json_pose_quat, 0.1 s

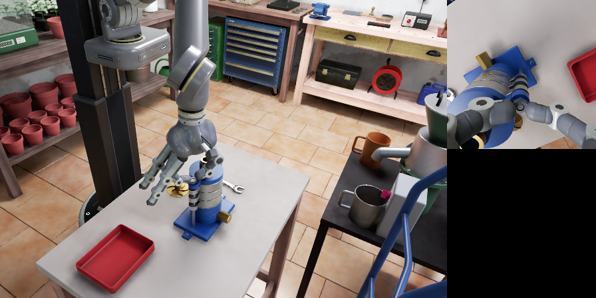R 584 -420 184, 0 0 -100, -60 -80 0, 9, tips 0 -18 157, 30 113 166, 0 14 159, -30 114 166. Camera 889 -949 713, -32 75 -58, 90 42 5
{"arm": {"position": [0.584, -0.420, 0.184], "rotation": [0.001, 0.949, -0.317, 0.002], "gripper": 0.009, "thumb": [0.000, -0.018, 0.157], "index": [0.030, 0.113, 0.166], "middle": [0.000, 0.014, 0.159], "ring": [-0.030, 0.114, 0.166]}}

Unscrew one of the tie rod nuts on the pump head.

{"arm": {"position": [0.583, -0.419, 0.182], "rotation": [-0.002, 0.892, -0.451, -0.001], "gripper": 0.014, "thumb": [0.000, -0.022, 0.157], "index": [0.030, 0.116, 0.164], "middle": [0.000, 0.017, 0.159], "ring": [-0.030, 0.116, 0.164]}}
